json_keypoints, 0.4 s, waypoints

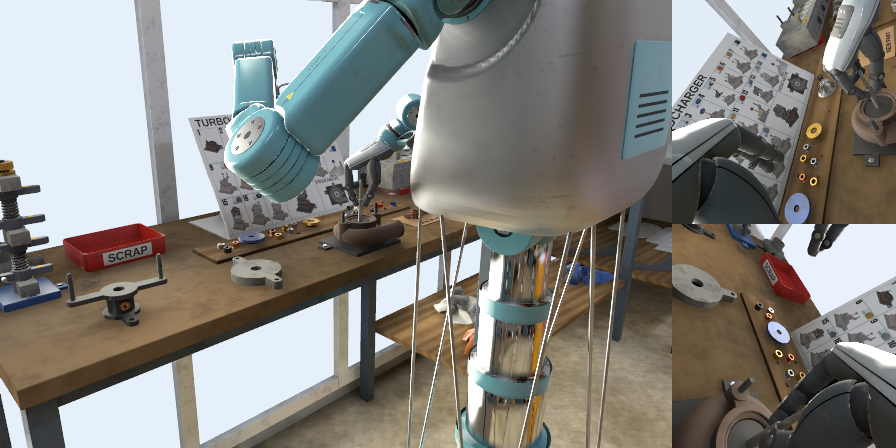R 386 -7 99, 0 4 -100, 78 63 3, 0, tips 16 36 124, 16 56 125, 6 44 64. L 411 201 201, 0 0 -100, -69 72 0, 96, tips 15 12 123, 21 -106 124, 4 -106 125. Base. Camera -413 838 406, 69 -66 -30, -69 -72 0
{"right": {"points": [385.4, -11.2, 218.5, 378.2, -13.2, 98.3, 393.7, -0.6, 98.8], "thumb": [15.6, 36.4, 123.8], "index": [16.2, 55.7, 124.7], "middle": [6.5, 44.3, 63.6]}, "left": {"points": [410.5, 200.8, 320.7, 370.5, 243.0, 200.7, 450.9, 159.4, 200.6], "thumb": [15.2, 12.0, 123.1], "index": [21.2, -105.7, 124.2], "middle": [4.1, -106.2, 125.3]}, "base": [0.0, 0.0, 0.000]}

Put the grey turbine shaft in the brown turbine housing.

{"right": {"points": [385.3, -11.2, 218.9, 378.3, -13.0, 98.7, 393.8, -0.5, 99.3], "thumb": [15.6, 39.4, 122.7], "index": [16.2, 52.7, 123.7], "middle": [6.5, 44.3, 62.6]}, "left": {"points": [410.4, 200.8, 320.7, 372.6, 240.7, 200.7, 448.7, 161.7, 200.6], "thumb": [15.2, 4.0, 124.1], "index": [24.3, -94.5, 125.3], "middle": [6.2, -98.2, 125.3]}, "base": [-0.2, 0.0, 0.000]}
